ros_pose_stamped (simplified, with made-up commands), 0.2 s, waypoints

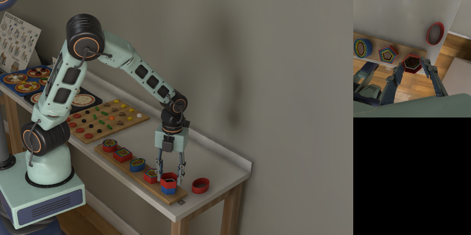R 376 -158 73, 0 0 -100, 63 -78 0, 54. Base. Camera -331 -1152 968, 52 71 -48, 82 -57 5
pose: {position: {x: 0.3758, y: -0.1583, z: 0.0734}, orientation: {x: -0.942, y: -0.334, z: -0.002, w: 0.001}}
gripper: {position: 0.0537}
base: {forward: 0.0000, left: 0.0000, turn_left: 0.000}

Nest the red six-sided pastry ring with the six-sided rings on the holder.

pose: {position: {x: 0.3758, y: -0.1583, z: 0.0616}, orientation: {x: -0.942, y: -0.334, z: -0.002, w: 0.001}}
gripper: {position: 0.0481}
base: {forward: 0.0000, left: 0.0002, turn_left: 0.000}
